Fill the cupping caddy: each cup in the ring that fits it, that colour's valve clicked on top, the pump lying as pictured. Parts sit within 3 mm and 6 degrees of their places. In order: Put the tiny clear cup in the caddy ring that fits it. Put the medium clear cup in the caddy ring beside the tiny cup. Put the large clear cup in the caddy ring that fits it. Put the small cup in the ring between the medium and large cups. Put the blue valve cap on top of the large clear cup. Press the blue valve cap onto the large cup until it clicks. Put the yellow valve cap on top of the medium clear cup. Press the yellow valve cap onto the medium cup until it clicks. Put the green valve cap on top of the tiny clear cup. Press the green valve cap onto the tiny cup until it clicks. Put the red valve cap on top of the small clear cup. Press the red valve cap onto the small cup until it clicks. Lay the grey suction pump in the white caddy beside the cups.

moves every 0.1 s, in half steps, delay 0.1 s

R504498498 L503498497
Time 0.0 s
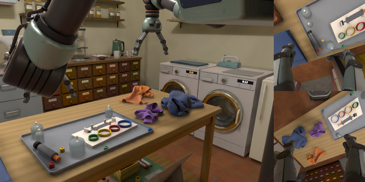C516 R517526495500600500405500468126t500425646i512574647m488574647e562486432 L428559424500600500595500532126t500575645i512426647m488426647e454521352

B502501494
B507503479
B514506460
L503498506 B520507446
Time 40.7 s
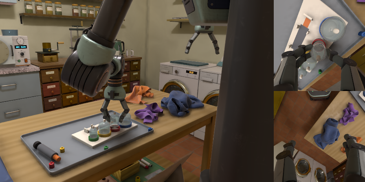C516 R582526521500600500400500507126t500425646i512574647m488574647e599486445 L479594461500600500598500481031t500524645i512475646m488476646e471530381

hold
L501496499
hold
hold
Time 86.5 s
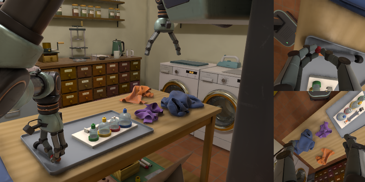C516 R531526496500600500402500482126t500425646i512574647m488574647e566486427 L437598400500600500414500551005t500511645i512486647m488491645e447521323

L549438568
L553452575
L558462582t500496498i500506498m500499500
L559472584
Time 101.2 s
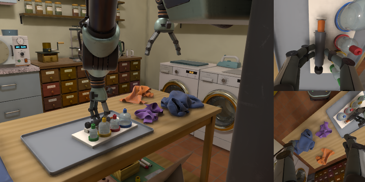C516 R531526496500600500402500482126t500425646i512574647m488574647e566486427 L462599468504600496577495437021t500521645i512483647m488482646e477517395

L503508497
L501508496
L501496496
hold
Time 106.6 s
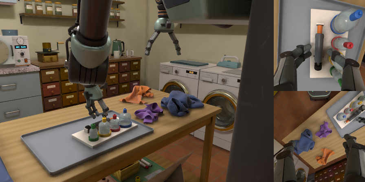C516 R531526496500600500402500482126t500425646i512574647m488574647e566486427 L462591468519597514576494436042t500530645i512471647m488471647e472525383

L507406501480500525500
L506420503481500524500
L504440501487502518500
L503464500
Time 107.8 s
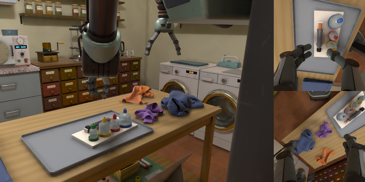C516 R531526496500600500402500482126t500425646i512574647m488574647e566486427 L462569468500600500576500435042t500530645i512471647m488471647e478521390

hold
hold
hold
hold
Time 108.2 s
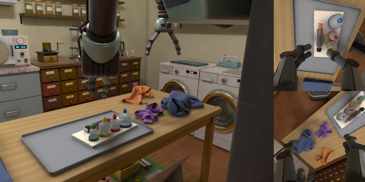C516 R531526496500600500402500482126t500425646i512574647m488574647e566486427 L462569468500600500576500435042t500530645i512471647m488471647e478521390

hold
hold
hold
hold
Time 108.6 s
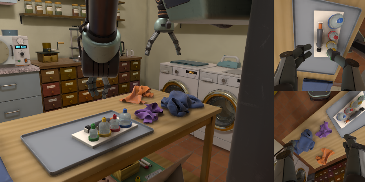C516 R531526496500600500402500482126t500425646i512574647m488574647e566486427 L462569468500600500576500435042t500530645i512471647m488471647e478521390

done
